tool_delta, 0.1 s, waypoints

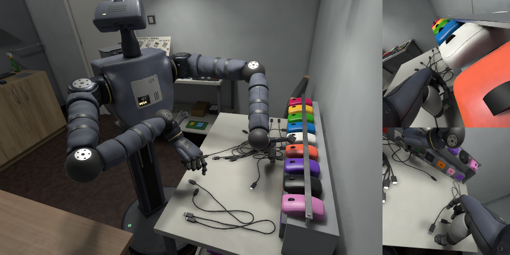R -38 590 684, 0 100 0, 81 0 -59, 50, tips 15 2 124, 15 91 125, 6 43 74, -10 40 66, -21 39 59. L 294 639 768, 26 96 2, -32 10 -94, 0, tips 17 -38 106, 19 -51 108, 7 -46 63, -10 -43 56, -22 -42 50. Base. Camera 672, -4 51 86, 100 8 0

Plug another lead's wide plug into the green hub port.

R500500500501500499499t500500500i500500500m500500500r500500501l500500500 L504500501499499499501t501491495i502509494m500500500r500500499l500500500 B500500500
